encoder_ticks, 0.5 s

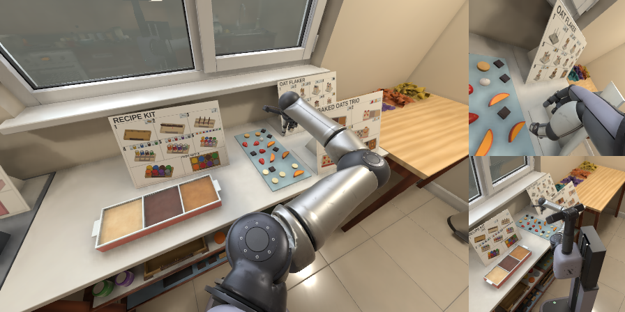R joints 79 132 101 88 -117 -78 67, 84 -702 153, 0 0 -100, -30 -95 0, 23, tips 13 15 105, 13 63 105, 5 37 62, -8 34 55. Torso joints 659. Base. Head -67 45. Camera 80 -78 574, 27 -65 -71, -92 -38 0
2952,3551,3201,3054,716,1158,2814,23,13,15,105,13,63,105,5,37,62,-8,34,55,659,0,0,2048,1281,2562

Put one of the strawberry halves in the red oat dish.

2977,3573,3197,3076,762,1240,2650,26,13,13,105,12,66,106,5,37,62,-8,34,56,659,0,0,2048,1281,2562
